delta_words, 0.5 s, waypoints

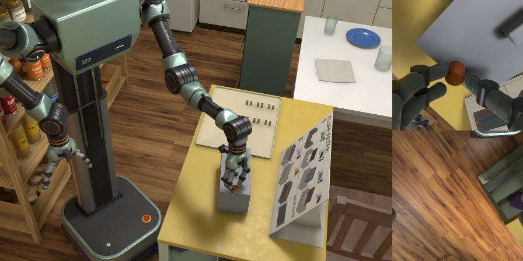R -365 1147 973, 0 100 0, 75 0 67, 126, tips 0 -75 146, 12 74 147, -12 74 147. L 187 1287 1060, 7 98 -18, 77 6 63, 18, tips 0 17 145, 12 -18 146, -12 -19 146. Base. Camera 2288, 2 70 72, 100 -4 0

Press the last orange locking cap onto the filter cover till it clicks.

R right 0 tipaway 0 L left 14 up 81 away 21 tipaway 0 open 12t500508500i500494500m500496500 B500500500
